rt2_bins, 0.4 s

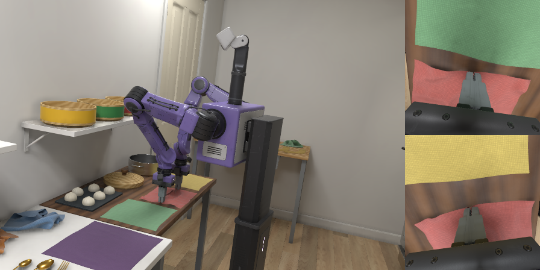R 355 -117 819, 0 -1 -100, -99 -17 0, 2. L 316 99 819, 0 0 -100, 98 18 0, 2. Base. Camera -567 1549 1457, 43 -88 -18, -88 -45 11

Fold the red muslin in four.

0 132 129 160 128 128 128 251 133 129 160 128 128 128 254 128 128 128
